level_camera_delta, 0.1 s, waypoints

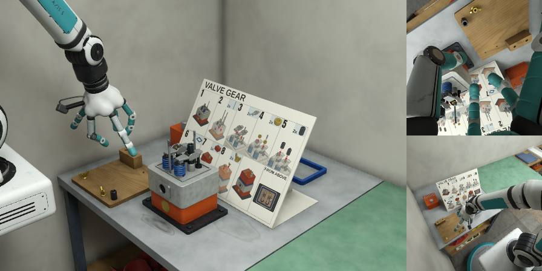R -239 543 1186, 14 96 25, 61 -28 74, 47, tips 0 -32 147, 112 -36 129, 19 25 147, -18 26 147, -108 -35 133. Base. Camera 755, -1 42 91, 100 1 0

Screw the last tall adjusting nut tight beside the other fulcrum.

R483597506471468511501t500500500i500501500m501500500r500501500l496499496 B500500500
